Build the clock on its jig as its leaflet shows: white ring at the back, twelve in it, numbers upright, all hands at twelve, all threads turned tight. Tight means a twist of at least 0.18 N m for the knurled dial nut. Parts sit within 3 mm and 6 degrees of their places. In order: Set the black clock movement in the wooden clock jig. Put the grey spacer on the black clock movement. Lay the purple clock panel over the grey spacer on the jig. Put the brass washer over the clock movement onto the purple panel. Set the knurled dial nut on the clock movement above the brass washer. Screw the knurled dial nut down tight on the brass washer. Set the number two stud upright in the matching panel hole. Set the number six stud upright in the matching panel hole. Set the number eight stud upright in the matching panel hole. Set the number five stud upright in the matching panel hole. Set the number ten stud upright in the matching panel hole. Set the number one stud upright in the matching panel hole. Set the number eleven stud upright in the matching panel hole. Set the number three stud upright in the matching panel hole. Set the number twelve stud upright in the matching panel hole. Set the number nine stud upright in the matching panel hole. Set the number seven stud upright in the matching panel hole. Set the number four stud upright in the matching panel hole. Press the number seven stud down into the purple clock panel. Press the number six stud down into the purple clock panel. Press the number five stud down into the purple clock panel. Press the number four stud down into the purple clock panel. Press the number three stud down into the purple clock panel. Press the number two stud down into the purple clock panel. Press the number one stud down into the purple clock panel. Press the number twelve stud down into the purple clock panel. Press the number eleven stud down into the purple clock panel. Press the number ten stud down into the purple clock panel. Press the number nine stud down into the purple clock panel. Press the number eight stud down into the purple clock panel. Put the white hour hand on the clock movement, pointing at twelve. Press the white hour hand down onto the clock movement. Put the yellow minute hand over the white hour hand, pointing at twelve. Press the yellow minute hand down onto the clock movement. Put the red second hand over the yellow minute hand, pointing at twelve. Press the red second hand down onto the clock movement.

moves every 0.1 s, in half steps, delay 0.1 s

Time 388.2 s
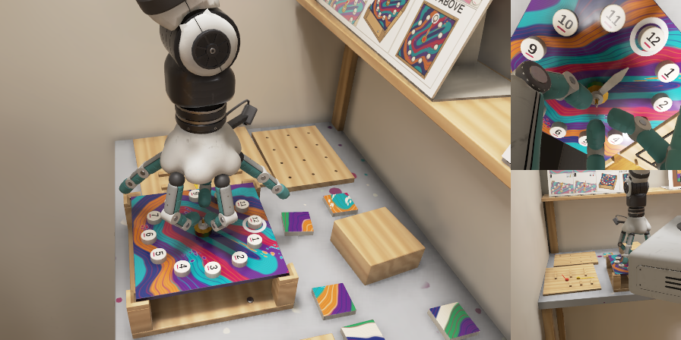C536 R487604364500600500504500400023t500480633i613463629m512516633r489516633l387463629e439455342

R493492530500422500500m501502500
R494500532500412500500
R493502534500410500500
R493504534502408501500
R491504533502408501500
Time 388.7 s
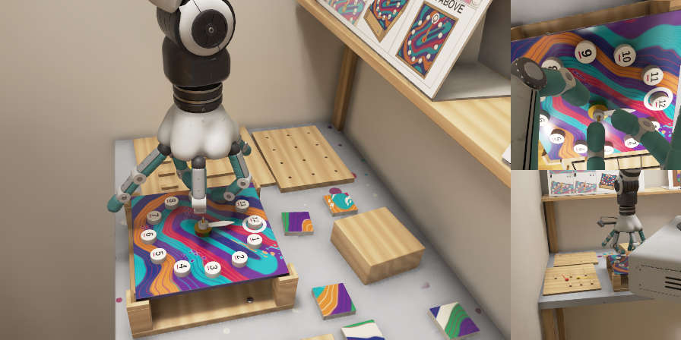C536 R485602373500600500571500430029t500477633i613463629m513518633r487518633l387463629e437454345

R492504532500410500500
R494504532500410500500
R493504534500408500500
R491504533502408501500
R492504532502410501500
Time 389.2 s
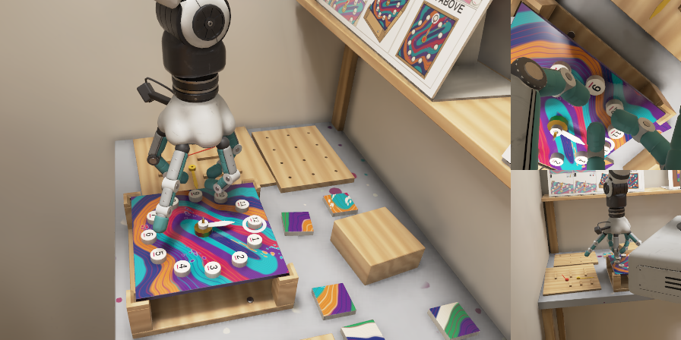C536 R483604382500600499600500508029t500477633i613463629m513518633r487518633l387463629e437456350

R492504532500410500500
R492504532500410500500
R492504532500410500500
R493504534500408500500
R493504534502408501500
